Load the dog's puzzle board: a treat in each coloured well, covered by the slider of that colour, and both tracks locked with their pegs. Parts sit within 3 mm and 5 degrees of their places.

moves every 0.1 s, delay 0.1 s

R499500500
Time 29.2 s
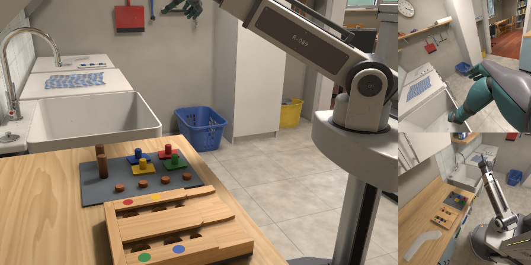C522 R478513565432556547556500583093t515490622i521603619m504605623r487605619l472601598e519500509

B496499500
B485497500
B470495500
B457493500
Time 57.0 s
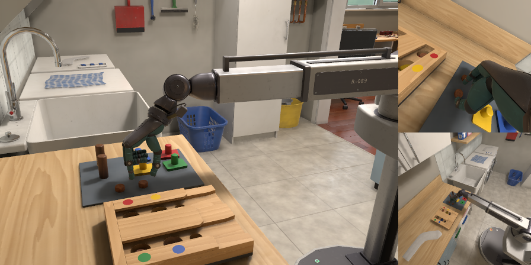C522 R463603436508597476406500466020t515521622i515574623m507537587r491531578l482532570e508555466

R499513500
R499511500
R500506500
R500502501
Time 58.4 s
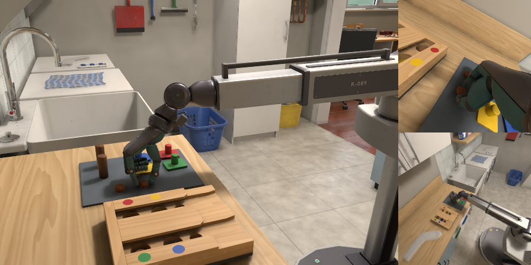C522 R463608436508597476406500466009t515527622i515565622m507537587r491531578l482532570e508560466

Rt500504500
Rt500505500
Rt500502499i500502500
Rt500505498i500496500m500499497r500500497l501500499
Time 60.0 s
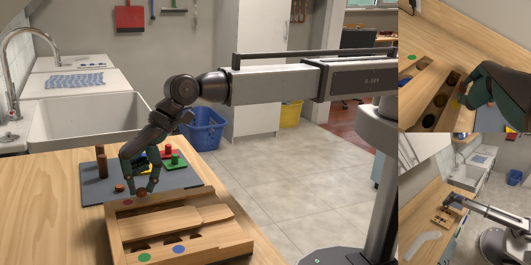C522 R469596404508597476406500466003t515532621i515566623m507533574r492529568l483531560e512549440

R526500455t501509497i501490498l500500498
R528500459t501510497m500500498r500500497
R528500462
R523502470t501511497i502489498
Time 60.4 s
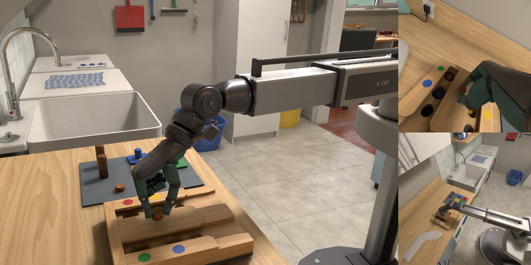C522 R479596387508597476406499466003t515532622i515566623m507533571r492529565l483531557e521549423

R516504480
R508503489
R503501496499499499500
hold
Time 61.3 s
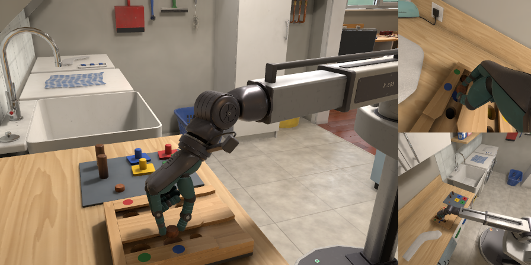C522 R486597376509596475406500465003t515532622i516566623m507533571r492528564l483531557e528550415

R499511501502500501500
R500513501
R500512501501500500500
R499507501
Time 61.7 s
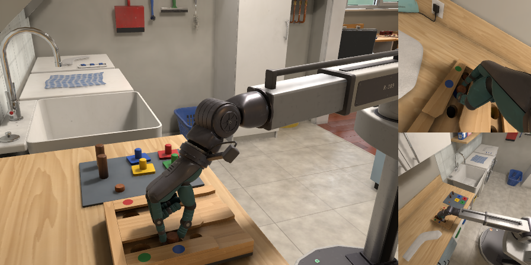C522 R486601376508597477406500465002t515532622i516566623m507533571r492528564l483531557e528553414

hold
hold
Rt499493500i500502500m500500499
Rt498490501i499502500
Rt499489501
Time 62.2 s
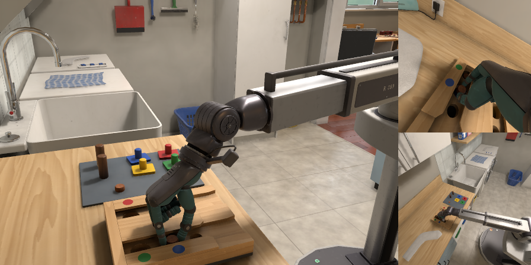C522 R486603376508597478406500465004t515531622i516566623m507533570r492528564l483531557e528555414

Rt499489501i499503500
Rt500489500i500503500
Rt499489500i500503500
hold
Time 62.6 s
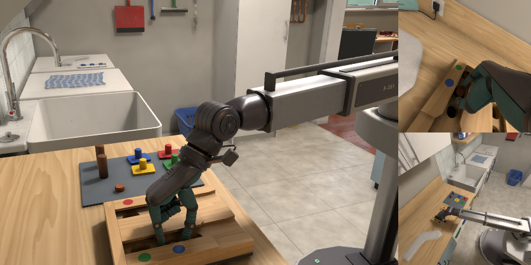C522 R486603376508597478406500465016t514520622i515569623m507533570r492528564l483531557e528555414

Rt500496500
Rt500500499i501501500
Rt499502499
Rt499503500i502501500
hold
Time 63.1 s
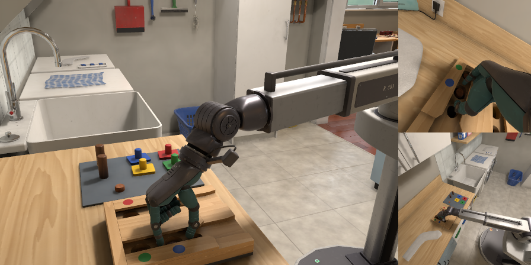C522 R486603376508597478406500465023t513515622i516571623m507533570r492528564l483531557e528555414

R499498501t502500500i499503500m499504517r499503514l499502514
R499491502t502503500i498502500
R498485507500501500500t502502500i498502500
R494484522500502500500t501506499i500496500m500501502r500501501l501501502
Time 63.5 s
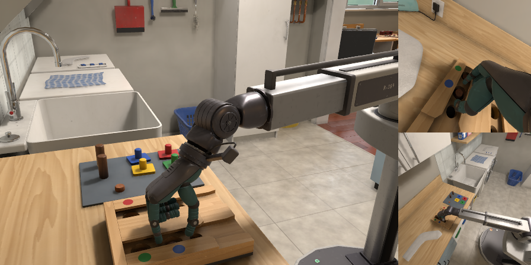C522 R486600377508597478406500465024t515516622i516574623m506536585r492531577l482532569e528554414

R489488538500503500500t500501500i500501500m500500501r499500500l501500501
R486494547499504500500t500503500i500501500r499500500
R483498550499504500500t500502500i500499500r500499500l500500501
R479500549500504500500t500507499i500492500m500499497r501499497l501500498
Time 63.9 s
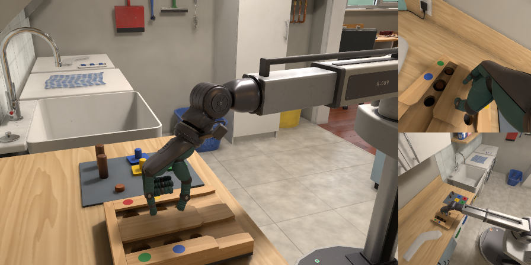C522 R482596393507597477405500470021t515520622i516574623m506536587r491531578l482532570e526549426

R475500548500504500500t499500500i500501500m500501500r500500499l500500501
R470500545500504500500t500499501m500500501
R466500542500504500500t500498501
R462501539500504500500
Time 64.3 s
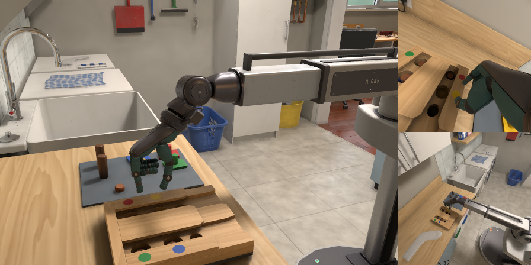C522 R470596413506597476403500476019t515521622i516573623m506536587r491531578l481532570e519550442

R460502536499504500500
R461506533500504500500i499500500
R466511528500503500500
R477514518500502500500
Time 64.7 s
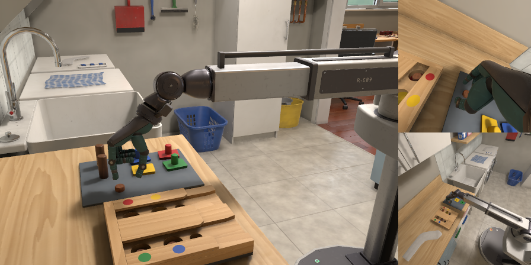C522 R454598427505597475402500481019t515521622i515574623m506536587r491531578l481532571e504551454

R488514510
R496509504500501501500
hold
hold
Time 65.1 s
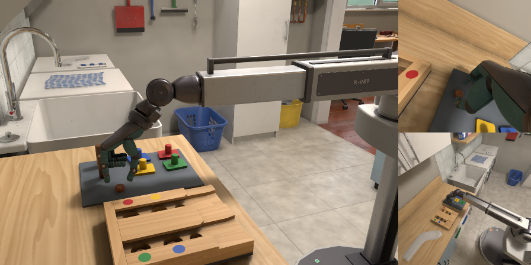C522 R449603431504597474402500483019t515521622i515574623m506536587r491531578l481532571e498555458

hold
hold
R500505500
R500511500
R500513501
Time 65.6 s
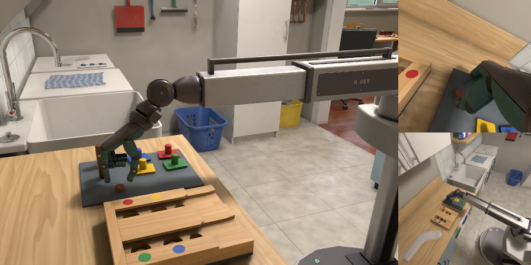C522 R449603431504597475402500483019t515521622i515574623m506536587r491531578l481532571e499556458

R500511501
R500506501
R499502500
hold
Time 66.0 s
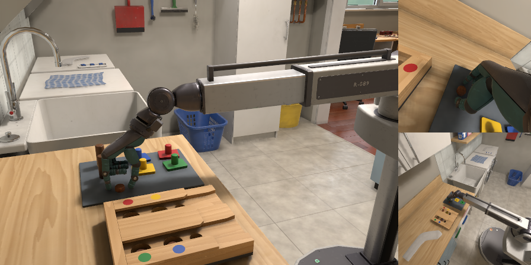C522 R450608431504597475402500483019t515521622i515574623m506536587r491531578l481532571e499560458

hold
hold
Rt500504500i500497500
Rt500506500i500496500
Ri500496500
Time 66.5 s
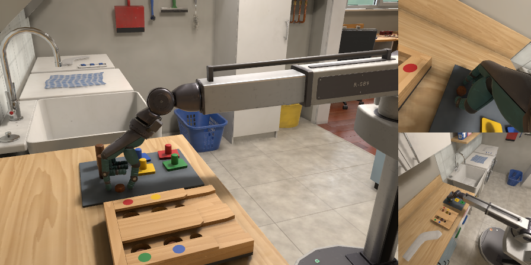C522 R449608431504597475402500483017t515523622i515573623m506536587r491531578l481532571e498560458

Rt500505500i500496500
Rt500504500i500496500
Rt500505500i501495500
Rt500505500i501495500
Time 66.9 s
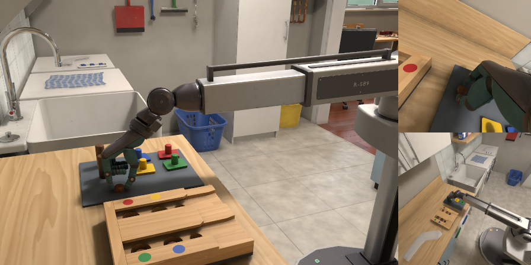C522 R449608431504597475402500483008t515529622i515568623m506536587r491531578l481532571e498560458

Rt500502500i500498500
Rt500504498i500495499m500500499l501501500
Rt501509496i501491498m500499496r500499496l502500497
Rt501512495i502487497m500498496l502499496
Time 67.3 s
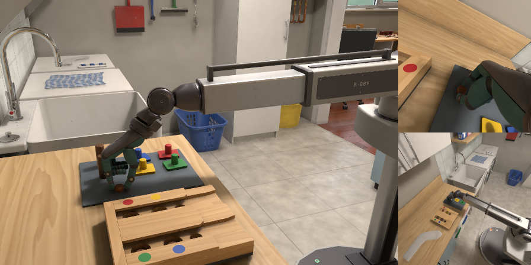C522 R449608431504597475402500483006t515530622i515566623m506536587r491531578l481532570e498560458

Rt501512496i502488498m500498496r501499496
R500496501m500498496r500499496l502499496
R500488500m500498496r500499496l502500496
R505479495500499500500m501499496r500499496l501500496
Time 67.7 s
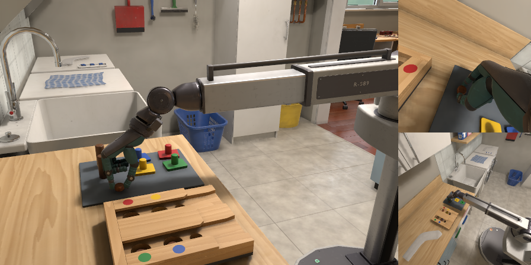C522 R449607431504597475402500483003t515531621i516564623m506534581r492530573l483531565e499560458

R513473486500498500500m501499496r500499496l501500496
R522475477500496500500m500499496r500499496l501500496
R529483469500495500500m500499496r500499496
R533492465500494499500m500499496r500499496l500500498
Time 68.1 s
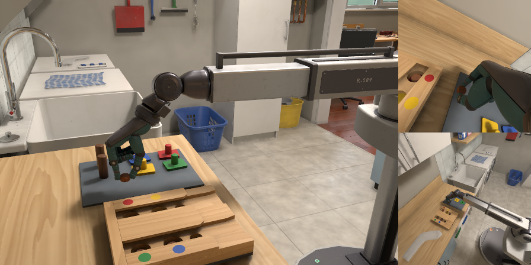C522 R456597424505597475402499479003t515531622i516564623m507532576r492529569l484531560e503551454

R534497463500493499500m500500496r500500496l500500498
R533499465500493500500
R531501467499494500500
R525502473499496499500m500501497r500500497
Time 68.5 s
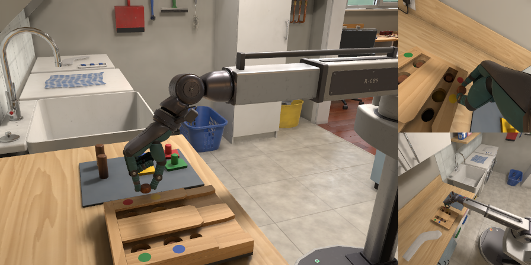C522 R471596408507597476405499470002t515531622i516564623m507532572r492528566l483531557e515549442

R517503481500497499500
R509503490500498500500
R503502497
hold
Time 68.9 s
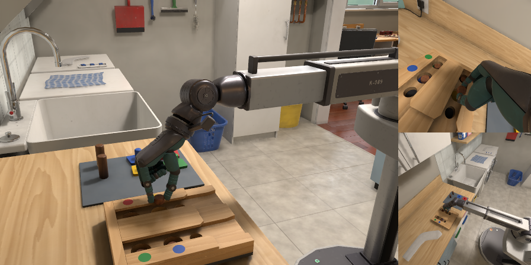C522 R478597401508597476406500466003t515531622i516564623m507533570r492528564l483531556e521550436

hold
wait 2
R499506500t502511497i501490498
R499511500501500500500
R499513500
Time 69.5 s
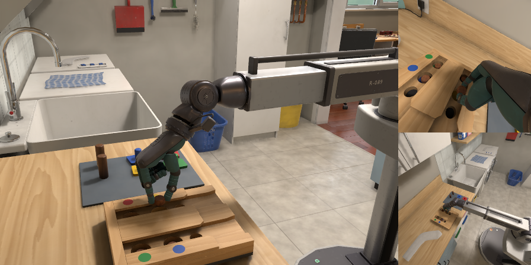C522 R478598401508597476406500466003t515531622i516564623m507533570r492528564l483531556e521551436

R499512500501500500500t502513496
R499507500
R499502500
hold
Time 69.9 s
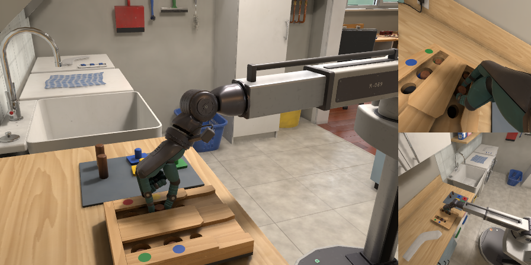C522 R477603400508597478406500466003t516530622i516564622m507533570r492528564l483531556e521555435

hold
Rt498491500i500502500
Rt498489501
Rt498489501
Rt499489500i500502500
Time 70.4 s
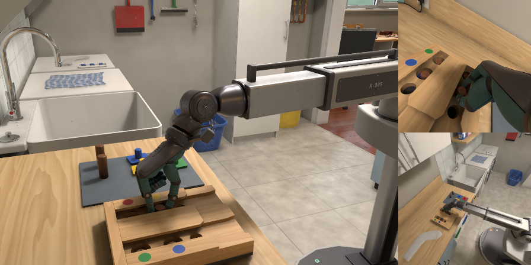C522 R477603400508597478406500466009t515525622i516564623m507533570r492528564l483531556e521555435

Rt499490500i499502500
Ri499502500
Rt500496500
Rt500500499i500501500
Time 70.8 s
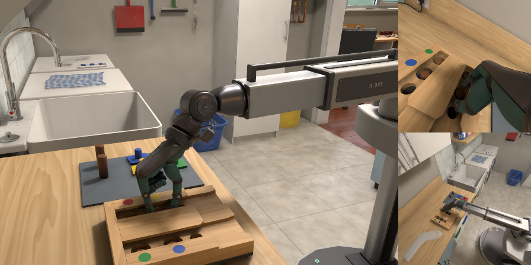C522 R477603400508597478406500466021t514514622i515567623m507533570r492528564l483531556e521555435

Rt499502499i501502500
Ri501502500
Rt499501500i501502500
Rt499502500i501501500
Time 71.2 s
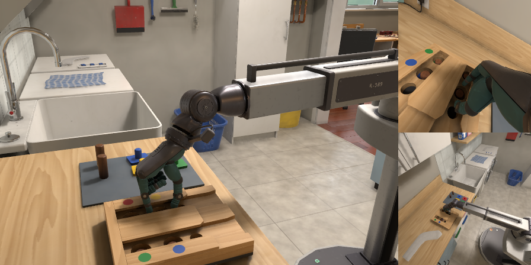C522 R477603400508597478406500466021t513514622i516568623m507533570r492528564l483531556e521555435

R499499501t502500500i499504500m499504517r499503513l499502514
R499492502t502503500
R498485507499500499500t502504500
R494484522496501498500r500501503
R490489539493501498500t500504500m500500501
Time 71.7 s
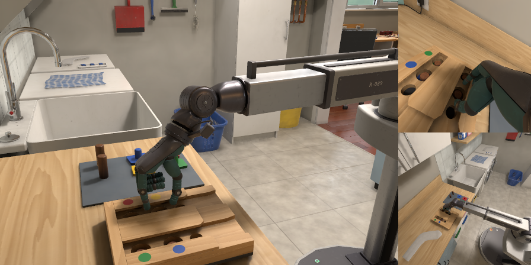C522 R477599401509597477406500466022t515517622i515573623m506536586r491531577l482532569e521552436

R487494548490502497500i500498500
R486498553489502497500t500507499i500493500m500499497r500499497l501500499
R488500554490502497500t500502500i500501500m501500500r499500500l500500501
R491501555490503497500t500504500i500499500m501500500r500500499l500500501
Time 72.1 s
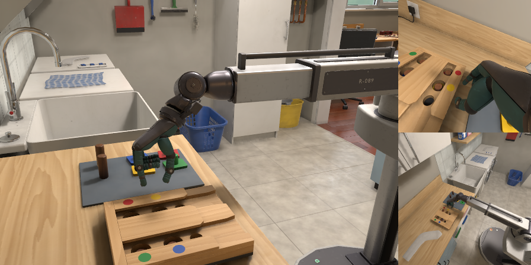C522 R473596417511593466405500468018t515521622i515572623m506536587r491531578l482532570e516552456

R494501555490503497500t500498501i500504500m500500502r500500501
R496501554490502497500
R500501555490502497500
R503501554490502497500
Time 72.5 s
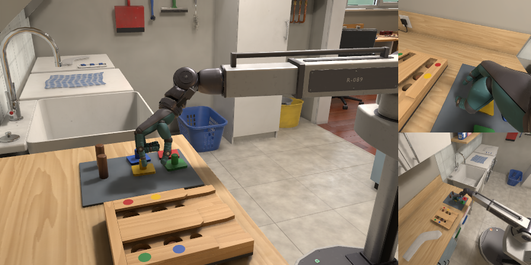C522 R470596443514586450404499472016t515523622i515572623m507536587r491531578l482532570e514555481

R505501553491502497500
R507502553491502497500
R507503550491502497500
R507503546492502497500
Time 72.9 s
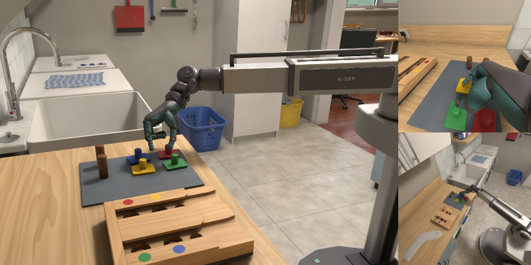C522 R472596465515577438403499475017t515522622i515573623m506536587r491531579l482532570e516560504

R505504534494501498500
R503504522497500498500
R501503510499500499500
hold
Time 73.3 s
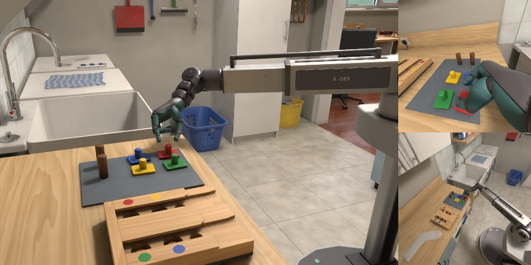C522 R475598481516570431403500477018t515522622i515573623m506536587r491531579l482532570e518564519

hold
hold
R499501500
hold
hold
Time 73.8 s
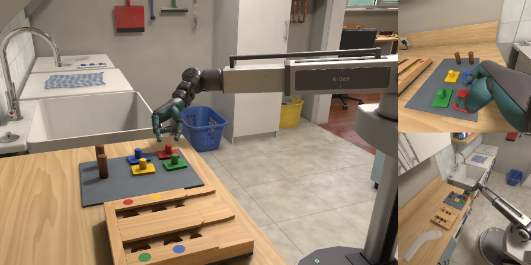C522 R475598481516570431403500477018t515522622i515573623m506536587r491531579l482532570e518564520

hold
hold
hold
R500500499
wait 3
R499506500
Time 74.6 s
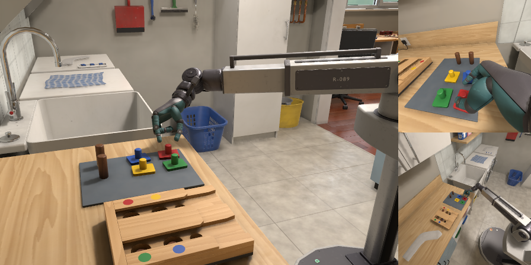C522 R475598481516570431403500477018t515522622i515573623m506536587r491531579l482532570e518564520

R499512500
R499513500
R500511500
R500507499
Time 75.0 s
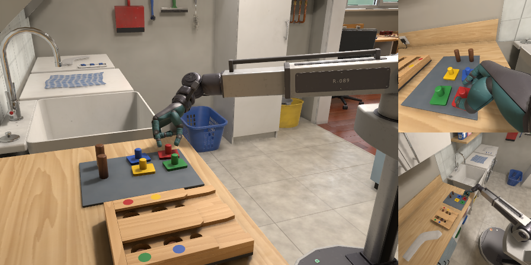C522 R475602481516570431403500477018t515522622i515573623m506536587r491531579l482532570e518567520

hold
R499501500
hold
hold
R500500500
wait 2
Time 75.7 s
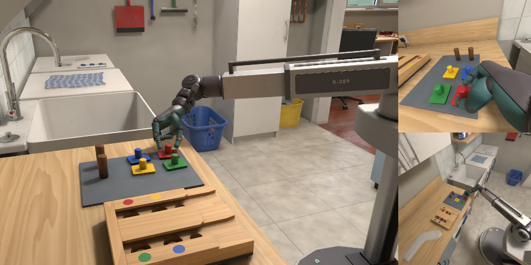C522 R475604481516570431403500477018t515522622i515573623m506536587r491531579l482532570e518569520

Rt500503500
Rt500506500i500497500
hold
Rt500505500i500496500
Rt500505500i500496500
Rt500504500i500496500
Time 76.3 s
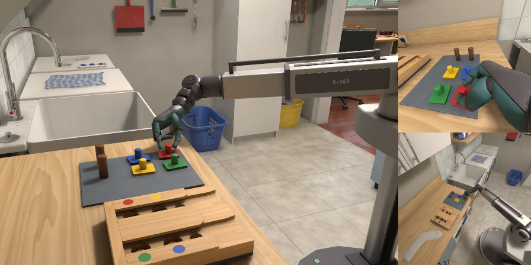C522 R475604481516570431403500477010t515528622i516570623m506536587r491531579l482532570e518569520

Rt500504500i500496500
Rt500505500i500495500
Ri501495499
Rt500502499i500497500m500500499r500500499
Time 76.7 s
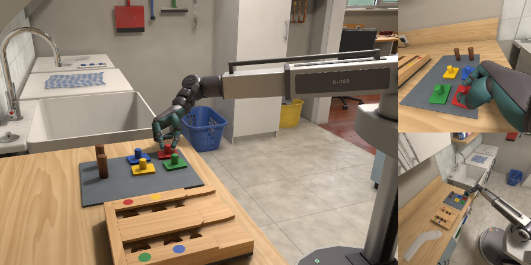C522 R475604481516570431403500477003t515532622i515565623m506536587r491531579l482532570e518569520

Rt500508497i501492499m500499497r500499497l501500499
Rt501514494i502486497m500498496r500499496l502499496
Rt501515494i502485496m500498496r500499496
Rt502516494i502485496m500498496r500499496l502499496
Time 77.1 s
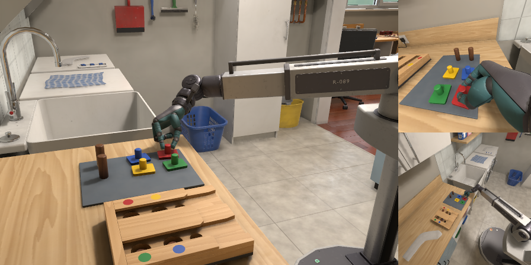C522 R475604481516570431403500477002t515533622i516564622m506535585r491531577l482532569e518569520

Rm500498496r500499496l501499496
R499496501m500499496r500499496l501499496
R499493501m500499496r500499496l501499496
R500495500m500499496r500499496l501500497
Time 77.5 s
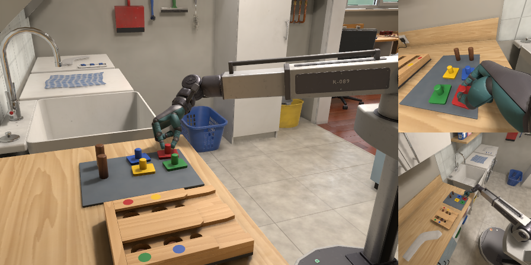C522 R475603481516570431403500477000t515534622i516563622m506533580r492529572l483530563e518568520

Rm500499496r500499496l501500497
Rm501499496r500499496
R499499500
Rm500500497r500500496l500501499
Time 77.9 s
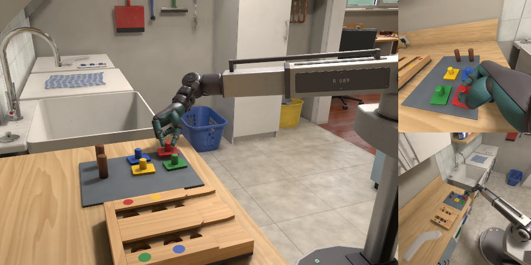C522 R475602481516570431403500477000t515534622i516563622m507532575r492528568l484530559e518567520

hold
hold
R501493498m500500497r500500497l500501500
R503484494
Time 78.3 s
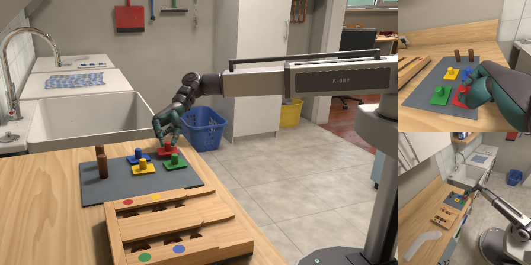C522 R475601481516570431403500477000t515534622i516563622m507532572r492528566l483531557e518567520

R509479484
R516478473500499500500
R522483464500498500500
R525489458500498499500
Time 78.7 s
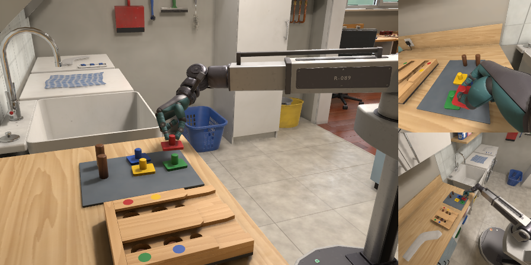C522 R480593472516570431403499476000t515534622i516563622m507532570r492528565l483531557e522560514

R527494456499497499500
R527497457499497500500
R527499456
R527500456500498500500
